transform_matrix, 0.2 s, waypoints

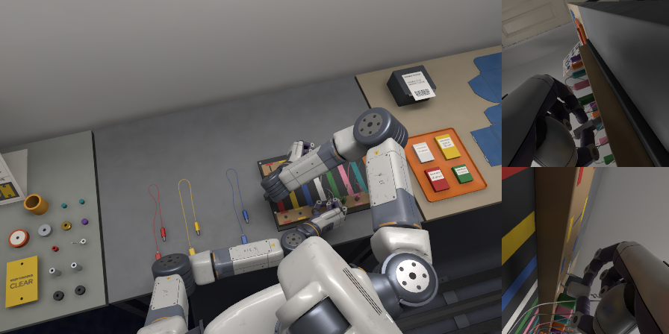R 521 -312 867, -6 -92 -39, 100 -5 -3, 4, tips 18 34 106, 21 59 109, 7 45 63, -10 43 56, -22 42 51. L 371 -290 857, 84 -42 -34, 42 90 -7, 1, tips 18 -35 107, 19 -57 108, 7 -45 63, -10 -43 56, -22 -42 51. Base. Camera 44 86 1936, 43 -16 -89, -34 -94 0
right matrix: -0.011 0.998 -0.064 0.521 0.389 -0.054 -0.919 -0.312 -0.921 -0.035 -0.388 0.867; gripper: 0.004; thumb: 0.018 0.034 0.106; index: 0.021 0.059 0.109; middle: 0.007 0.045 0.063; ring: -0.010 0.043 0.056; little: -0.022 0.042 0.051
left matrix: -0.340 0.420 0.841 0.371 0.087 0.905 -0.417 -0.290 -0.936 -0.069 -0.344 0.857; gripper: 0.001; thumb: 0.018 -0.035 0.107; index: 0.019 -0.057 0.108; middle: 0.007 -0.045 0.063; ring: -0.010 -0.043 0.056; little: -0.022 -0.042 0.051
base: 0.000 0.000 0.000

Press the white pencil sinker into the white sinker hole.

right matrix: -0.011 0.998 -0.065 0.521 0.391 -0.056 -0.919 -0.313 -0.920 -0.035 -0.389 0.865; gripper: 0.000; thumb: 0.021 0.053 0.095; index: 0.023 0.039 0.095; middle: 0.007 0.045 0.064; ring: -0.011 0.043 0.056; little: -0.021 0.041 0.051
left matrix: -0.340 0.420 0.841 0.371 0.088 0.905 -0.417 -0.290 -0.936 -0.068 -0.345 0.856; gripper: 0.000; thumb: 0.019 -0.048 0.099; index: 0.021 -0.044 0.100; middle: 0.007 -0.046 0.063
